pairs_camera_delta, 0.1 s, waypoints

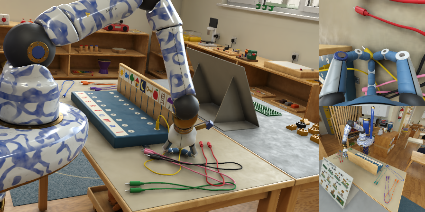R 70 149 1212, -1 58 81, -19 80 -57, 11, tips 0 -13 133, 11 6 133, -13 7 132. Base. Camera 1244, 12 -95 -30

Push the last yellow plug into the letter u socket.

position x=+0 y=+1 z=+1 rotation rx=+0.4 ry=-0.6 rz=-0.2 grip=-8 thumb thumb_x=+0 thumb_y=+4 thumb_z=+0 index index_x=-5 index_y=-2 index_z=+0 middle middle_x=+4 middle_y=-1 middle_z=+1 | base forward=+0 left=+1 turn_left=+0.0
